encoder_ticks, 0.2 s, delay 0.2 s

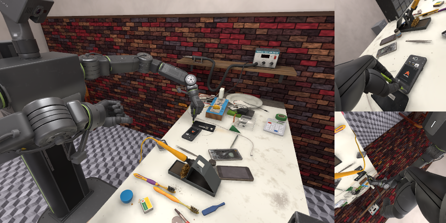R joints 82 49 -74 112 129 -43 -139, 486 -6 316, 60 76 -24, -79 54 -29, 16, tips 14 20 91, 14 59 92, 5 37 62, -8 34 56, -18 33 50. L joints 81 73 -102 64 138 -51 -63, 521 485 79, -3 -13 -99, -83 55 -5, 0, tips 15 -29 104, 14 -46 106, 5 -38 53, -8 -34 48, -17 -32 45. Torso joints 658. Camera 762 -319 558, -40 78 -48, 89 46 0
2977,2609,1208,3318,3521,1564,466,16,14,20,91,14,59,92,5,37,62,-8,34,56,-18,33,50,2968,2882,890,2780,3619,1469,1336,0,15,-29,104,14,-46,106,5,-38,53,-8,-34,48,-17,-32,45,658

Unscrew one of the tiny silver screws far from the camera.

2977,2607,1208,3315,3521,1563,466,15,14,19,91,15,59,92,5,36,62,-8,34,55,-18,33,50,3068,2992,774,3071,2990,1742,2293,0,16,-49,96,18,-25,96,5,-38,53,-8,-34,48,-17,-32,45,658
